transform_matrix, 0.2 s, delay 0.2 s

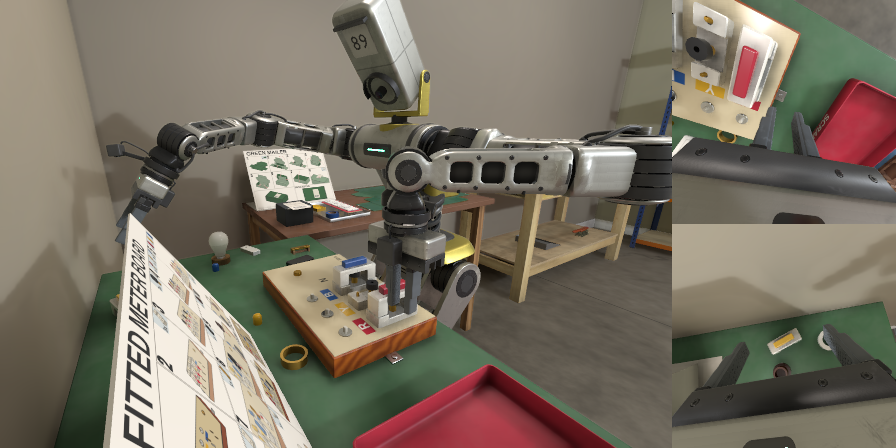R 694 -53 985, 60 3 -80, 5 -100 0, 104. L 309 350 911, 0 1 -100, -18 98 0, 23. Base. Camera 621 705 1183, -46 -84 -29, -87 49 -2
right matrix: 0.799 0.052 0.598 0.694 0.043 -0.999 0.029 -0.053 0.599 0.003 -0.801 0.985; gripper: 0.104
left matrix: -0.984 -0.180 0.003 0.309 -0.180 0.984 0.005 0.350 -0.004 0.004 -1.000 0.911; gripper: 0.023
base: 0.000 0.000 0.000

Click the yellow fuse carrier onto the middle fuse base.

right matrix: 0.683 0.311 0.661 0.712 0.220 -0.950 0.220 -0.039 0.697 -0.006 -0.718 0.906
left matrix: -0.984 -0.180 0.003 0.310 -0.180 0.984 0.005 0.350 -0.003 0.004 -1.000 0.911
